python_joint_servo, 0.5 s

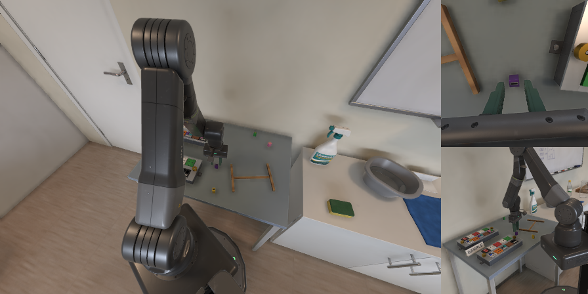R joints 54 46 105 0 29 -4, 248 -366 48, 0 1 -100, 77 64 0, 32. Torso joints 480. Base. Head -43 50. Camera -113 -56 737, 47 -44 -76, -69 -73 0
arm.servo_j([0.937, 0.811, 1.830, 0.008, 0.505, -0.068])
arm.gripper.move(0.032)
torso.move(0.480)
base.move(0.000, 0.000, 0.000)
head.move(-0.757, 0.869)

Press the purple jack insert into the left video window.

arm.servo_j([0.937, 0.835, 1.831, 0.002, 0.479, -0.062])
